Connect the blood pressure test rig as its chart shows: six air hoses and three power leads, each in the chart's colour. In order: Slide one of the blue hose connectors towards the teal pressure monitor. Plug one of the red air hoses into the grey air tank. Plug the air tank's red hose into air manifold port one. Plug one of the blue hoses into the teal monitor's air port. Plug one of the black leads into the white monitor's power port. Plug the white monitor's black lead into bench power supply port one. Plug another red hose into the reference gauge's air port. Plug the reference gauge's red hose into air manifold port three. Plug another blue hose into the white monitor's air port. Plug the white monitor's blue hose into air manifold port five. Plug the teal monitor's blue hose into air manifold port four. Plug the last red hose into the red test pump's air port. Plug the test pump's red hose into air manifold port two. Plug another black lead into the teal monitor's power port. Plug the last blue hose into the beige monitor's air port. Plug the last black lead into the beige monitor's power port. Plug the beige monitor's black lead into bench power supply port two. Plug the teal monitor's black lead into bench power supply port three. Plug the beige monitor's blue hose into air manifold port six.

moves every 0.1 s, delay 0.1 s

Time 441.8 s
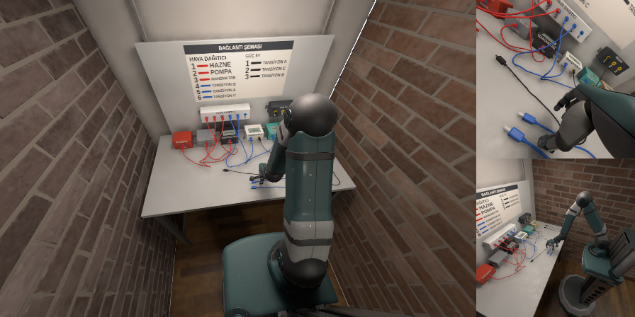C550 R531693374498600500499500600037t515511625i515583625m506543575e536556321 E493550

R498500502500496497500
hold
R500500500500500500500
hold
R499500500t500507500i500495500
R494503499500499500500
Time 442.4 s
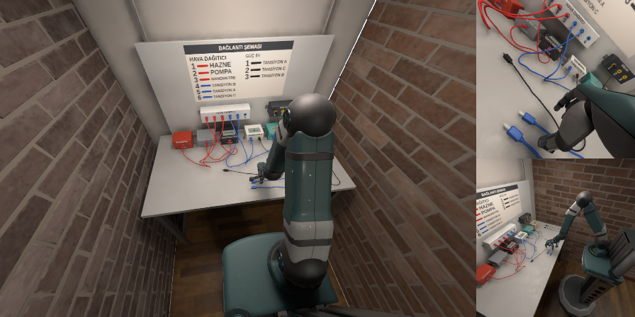C550 R530693374501600500495500600037t515511625i515583625m506543575e536556321 E493550

R489507499500497500500i500495500
R485513498500496500500t500504500i500495500
R484518498500496500500t500503500i500495500
R489519499t500503500i500495500
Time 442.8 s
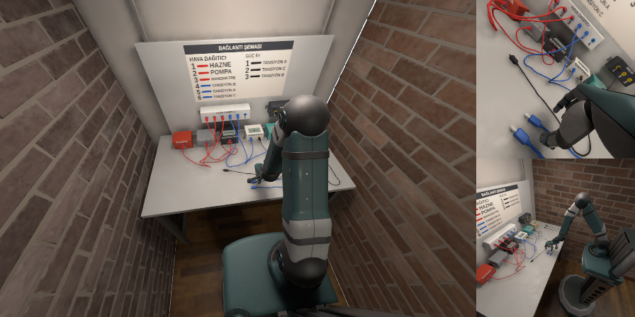C550 R525697374501600500491500600027t515518625i515576625m506543574e533560325 E493550

R494517499500499500500t500504500i500495500
R497512499t500504500i500495500
R499512499i500495500
R500513500501500500500t502504500i500495500
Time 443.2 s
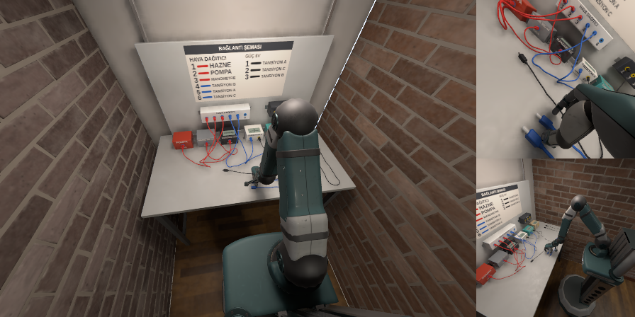C550 R523701374500600499489501599021t513521624i516570625m506543574e532563328 E493550

Ri499495500
R500513500i499495500
Ri500495500
Ri500494500
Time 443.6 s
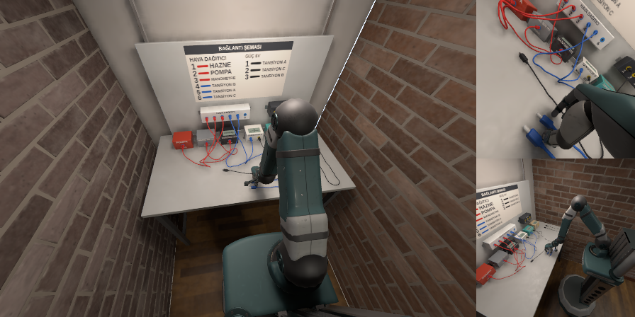C550 R523701374500600498489502599018t513521624i515565626m506543574e531563328 E493550

Ri501494500
Rt503499501i501494500
Ri501494500
Rt502499501i500498500
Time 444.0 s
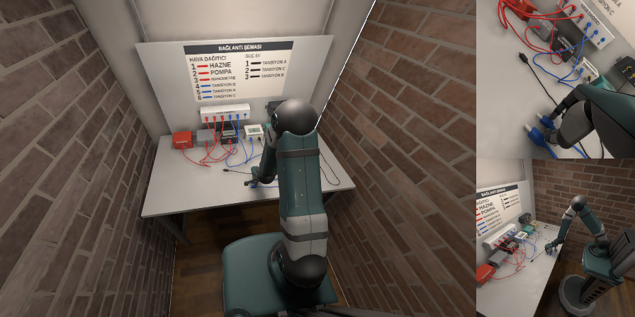C550 R523704373501600498489502599012t514524624i516558626m506543574e531565329 E493550

Rt500507499i500496498m500500499
Rt500512498i501492497m500500497
Rt501512498i502491497
Rt501509498i501492497m500500497
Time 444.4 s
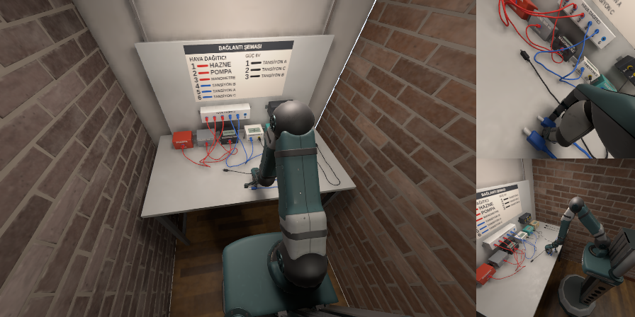C550 R523704373500600500489500599006t515527624i517553624m506543573e531565330 E493550

Rm500500497
R500500500500501501500t500509498i501491497m500500497
R501500500502506504500t501509498m500500497
R502500499504512509500m500500497
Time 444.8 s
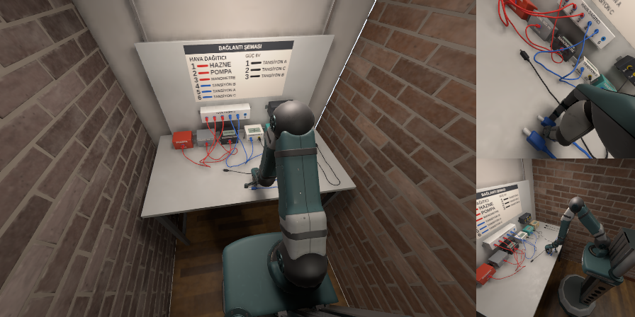C550 R523704373499600501490499600005t515528624i517552624m506543569e532565330 E493550

R503501498506518514500
R503501498508522519500m500500497
R503502498508523521500
R504504498508523522500m500500497
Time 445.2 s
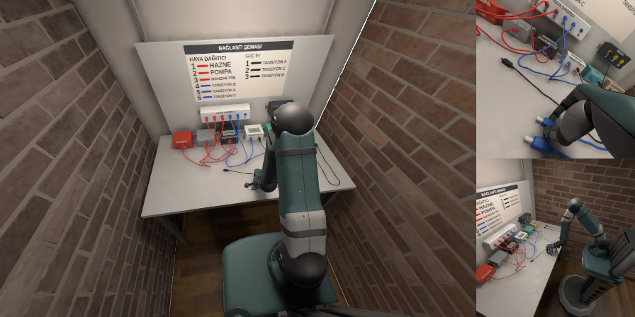C550 R523704373478597513519491598005t514528624i517552625m506544566e533569334 E493550

R503505497509522522500
R503505497509520523500
R503506497509520524500t502507499m500501499
R503506498509518524500
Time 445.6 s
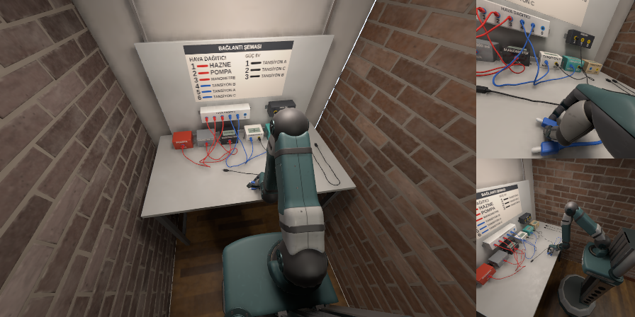C550 R523704373455582535551492585004t515529624i516553625m506544564e534579340 E493550

R502505498507513519500
R502504499505509513500
hold
R501502501501501502500
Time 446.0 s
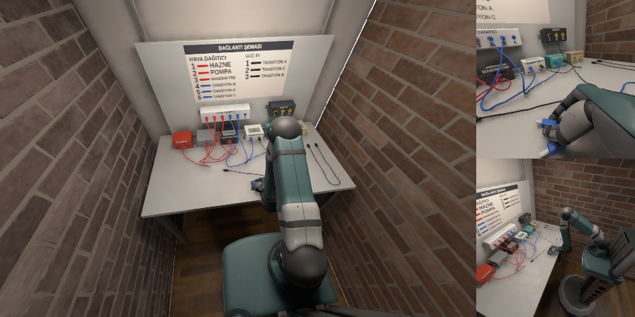C550 R524705372444566550567500574005t516528624i517553625m506545563e534587344 E493550

hold
R500501501500500500500
hold
hold
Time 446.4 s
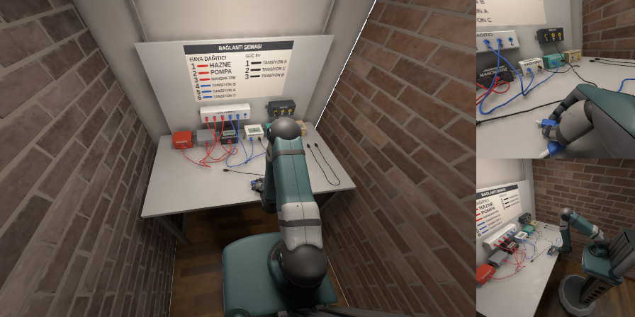C550 R524705373444566551567500574006t516528624i517552625m506545563e534587344 E493550

hold
hold
hold
hold
hold
hold
hold
Rt499509498
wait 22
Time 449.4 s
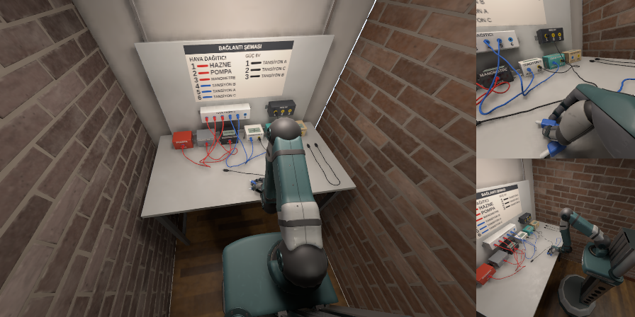C550 R524705373444565551567500574006t516528624i517552625m506545563e534587344 E493550

R500492502501500500500
R500482506502500500500
R499470512503500500500
R498462516
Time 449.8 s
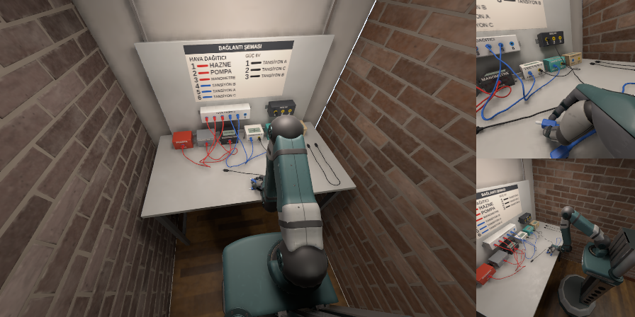C550 R524698375444564552567498574005t514528624i517552625m506545563e535580341 E493550

R497457519501499500500
R496454520500499500500
R496453518499499500500
R496453516498499500500
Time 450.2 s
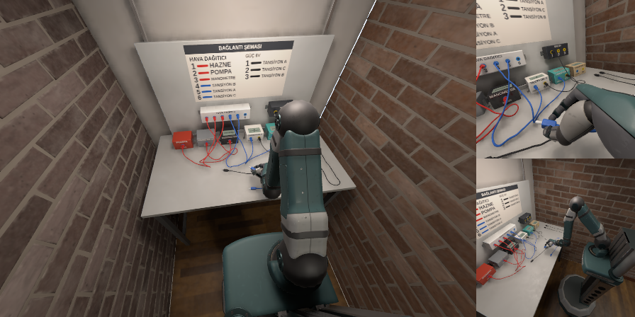C550 R522679383443564552566498575005t514528624i517552625m506545563e535560325 E493550

R497456512
R498462508499499500500
R499472505
R499481503499500500500
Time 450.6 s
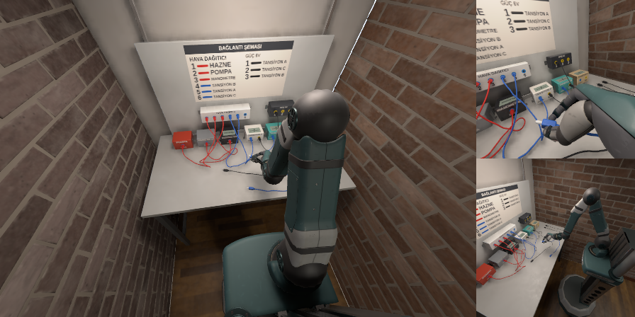C550 R521663387443565550566499575005t514528624i517552625m506545563e536548309 E493550

R499490502
hold
R500500500
hold
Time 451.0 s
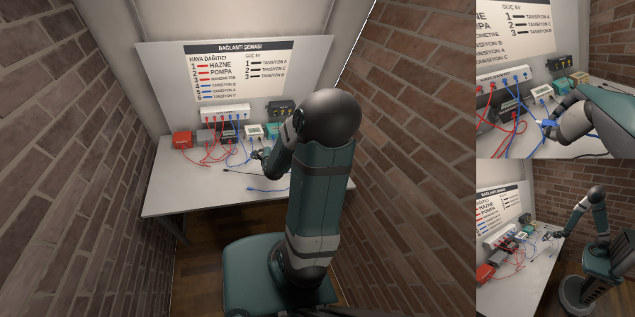C550 R521660388443565550566500575005t514528624i517552625m506545563e536546306 E493550

hold
hold
hold
Rt502509498 B504500500
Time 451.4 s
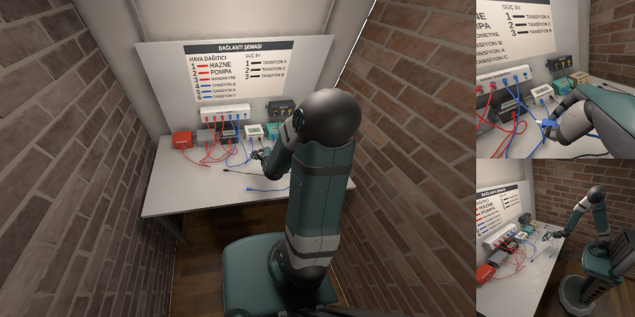C550 R521660387443565550566500575005t514528624i517552625m506545563e536546306 E493550

B516500500
B531500500
B545500500
B552500501
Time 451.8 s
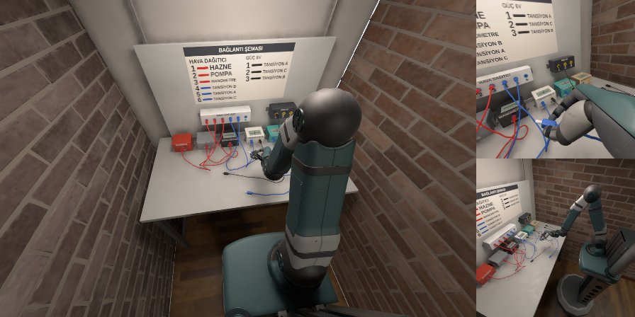C550 R521660388443565550566500575005t515528624i517552625m506545563e536546306 E493550

B553500501
B547500501
B536500500
B521500500
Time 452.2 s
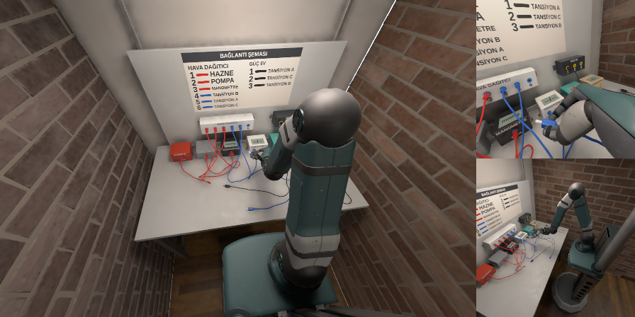C550 R521660387443566550566500575006t515528624i517552625m506545563e536546305 E493550

hold
hold
hold
hold
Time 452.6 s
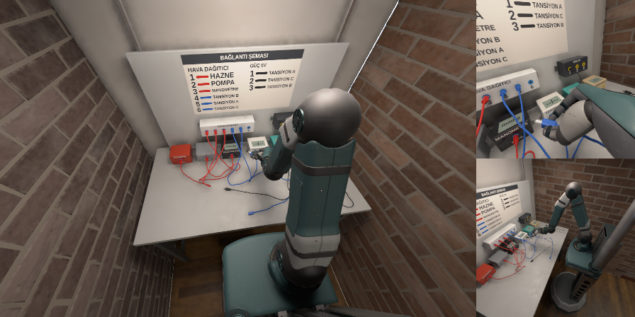C550 R521660388443565550566500575006t515528624i517552625m506545563e536546307 E493550

hold
hold
hold
hold
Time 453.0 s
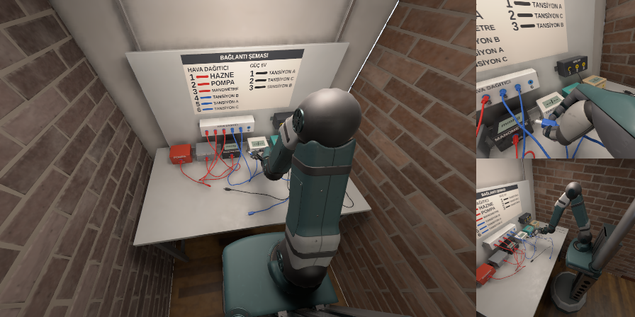C550 R521660388443565550566500575006t515528624i517552625m506545563e536546306 E493550

hold
hold
R507497500499502500500
R514493500497504501500t503515496i503486494
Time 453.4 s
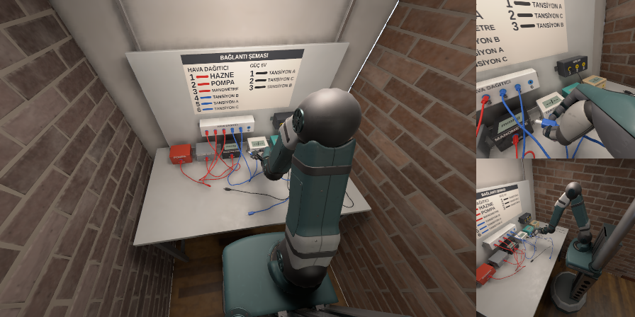C550 R522660387444566550567500575006t515528624i517552625m506545563e536546305 E493550

R522489499496506502500t503519494i503482492
R528487498495508502500t503520494i503482491
R536483495494510502500t503521494i502480491
R543480492493512503500
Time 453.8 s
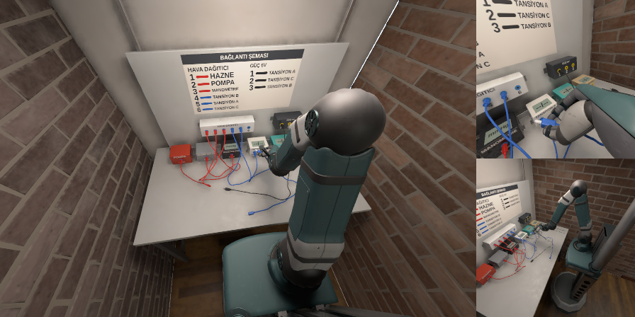C550 R533654386447567552575508566005t515529624i518552625m506545563e539542296 E493550

R547477487492514504500
R548476484491515504500
R547475479491515504500
R546475475491516505500
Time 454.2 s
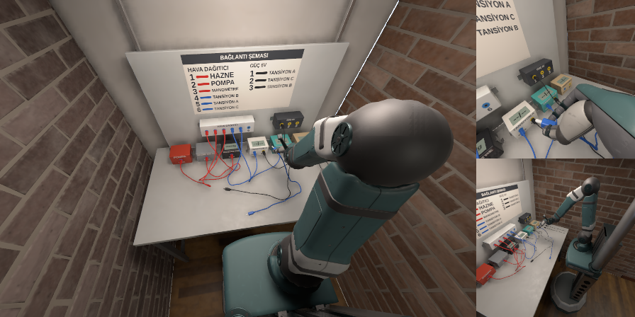C550 R552644380454570554586520547005t516529624i517551625m506545563e541537279 E493550

R545476471491516505500
R544478472492516505500
R545483484493516505500
R546491500494515506500
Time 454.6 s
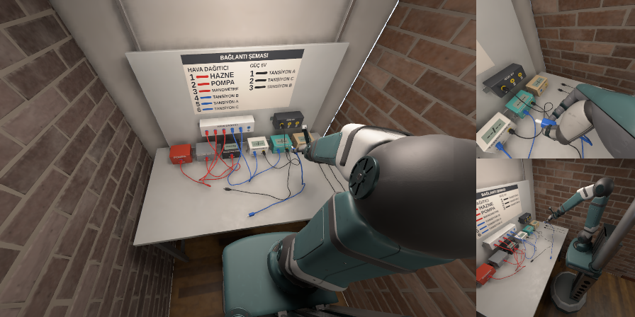C550 R570635371460573556592532524005t516529624i517551625m506545563e539536267 E493550

R543504520495511505500
R539514534497507503500
R536522538499506502500
R535526537500506502500
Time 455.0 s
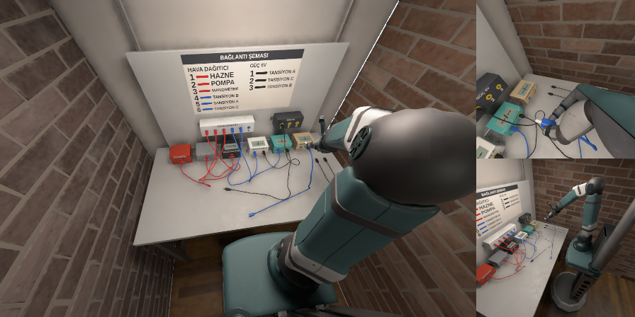C550 R586640382463573557592538510005t516529624i517551625m506545563e547539283 E493550

R533530535500505502500
R532534534500505502500
R530538531500505502500
R529540529500505502500
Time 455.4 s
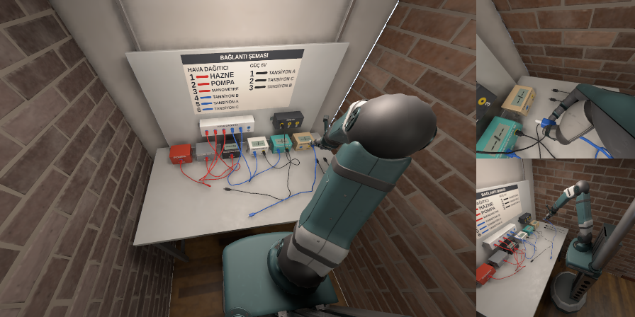C550 R599653397465573559591542503005t516529624i517551625m506545563e558547303 E493550

R527543527501504501500
R524546525501504501500
R519548522500503502500
R515550521500503502500
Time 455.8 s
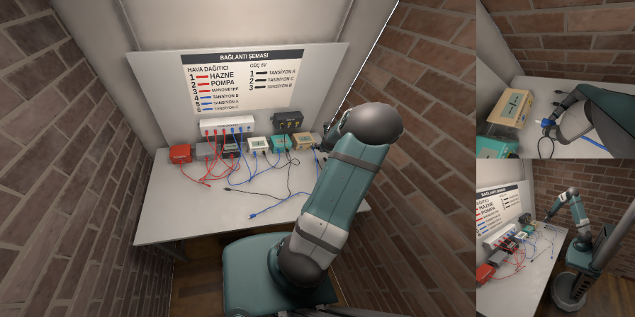C550 R609672408466572561590544498005t516529624i517551625m506545563e568562319 E493550

R509551522
R503550522501500501500
R498542521500498500500
R495531520
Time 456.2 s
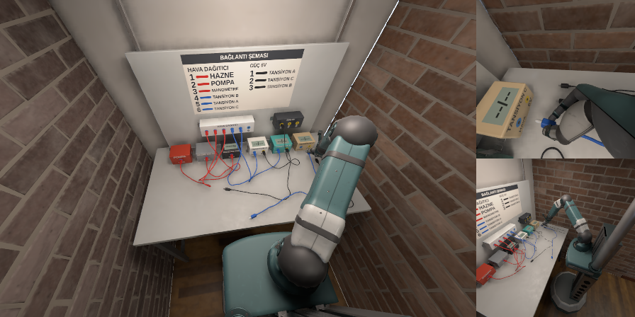C550 R610692417465572560589546497005t516529624i517551625m506545563e573578331 E493550

R495518517501498500500
R496510513
R498504507
R499501503
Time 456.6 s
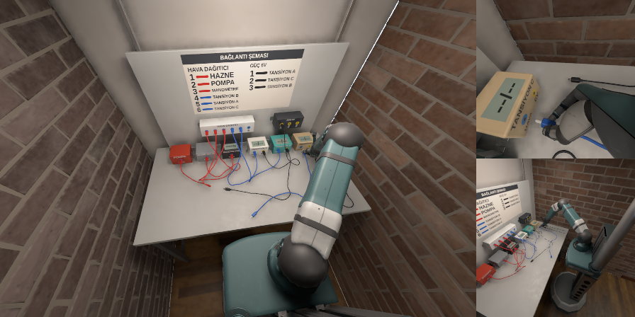C550 R609697423464571560589546499005t516529624i517551625m506545563e574585334 E493550

hold
hold
Rt502521493
hold
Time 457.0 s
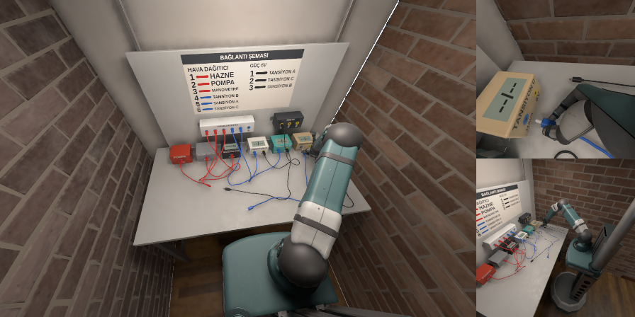C550 R609697423464571560589546499004t516529624i517552625m506545563e573585335 E493550

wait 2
R500501502500499500500
R499502505
R498502508500499500500
R499501509
